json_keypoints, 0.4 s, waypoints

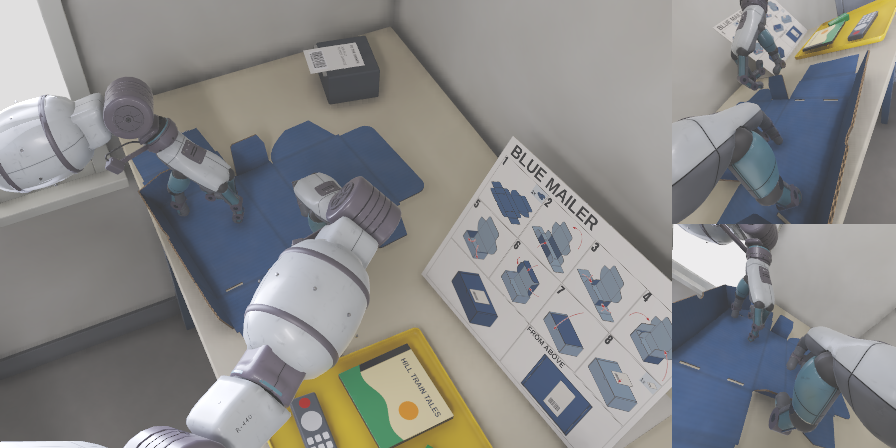R 791 -6 69, 4 16 -99, 25 95 16, 27, tips 24 26 132, 24 93 135, 8 54 93. L 685 175 22, 1 0 -100, -68 73 -1, 55, tips 21 -6 153, 21 -108 155, 8 -54 91. Base. Camera 300 -715 1141, 38 50 -77, 80 -61 0
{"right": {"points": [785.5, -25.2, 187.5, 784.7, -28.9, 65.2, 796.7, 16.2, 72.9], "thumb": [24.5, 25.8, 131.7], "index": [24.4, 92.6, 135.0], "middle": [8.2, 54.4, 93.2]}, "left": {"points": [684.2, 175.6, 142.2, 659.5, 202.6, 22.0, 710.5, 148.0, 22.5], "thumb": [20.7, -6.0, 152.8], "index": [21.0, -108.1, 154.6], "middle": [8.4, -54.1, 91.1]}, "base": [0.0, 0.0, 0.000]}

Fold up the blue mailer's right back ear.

{"right": {"points": [789.5, 6.3, 185.3, 789.6, 12.7, 63.1, 797.8, 58.3, 74.8], "thumb": [24.3, 25.2, 132.4], "index": [24.3, 92.7, 134.9], "middle": [8.2, 54.4, 93.5]}, "left": {"points": [683.9, 176.6, 124.9, 664.0, 197.7, 4.7, 704.6, 153.9, 5.2], "thumb": [21.7, -10.8, 153.6], "index": [22.0, -105.0, 155.3], "middle": [8.4, -54.2, 86.2]}, "base": [0.0, -0.1, 0.000]}
